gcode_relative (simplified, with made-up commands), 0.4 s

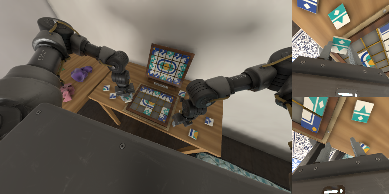R 351 -106 846, 0 0 -100, 59 -81 0, 58. L 410 259 845, 0 0 -100, 58 -82 0, 47. Base. Camera 116 22 1417, 51 18 -84, 33 -95 0

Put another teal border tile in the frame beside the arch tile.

T1 G91 G1 X-11.3 Y-71.7 Z-10.9 A0.1 B0.1 C31.1 S58.0
T2 G91 G1 X20.9 Y-39.8 Z-2.2 A0.2 B0.1 C32.9 S41.0
